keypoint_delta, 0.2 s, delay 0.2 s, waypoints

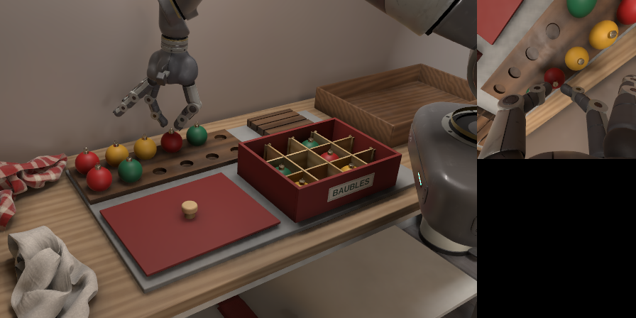R -144 521 1104, -8 100 1, -97 -8 22, 15, tips 0 -21 176, 30 120 161, 0 18 178, -30 125 157. Base. Camera 628, 2 49 87, 100 -3 0

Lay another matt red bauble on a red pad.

R501517500503500499494499500t500500500i500504496m500500500r500500501 B500500501
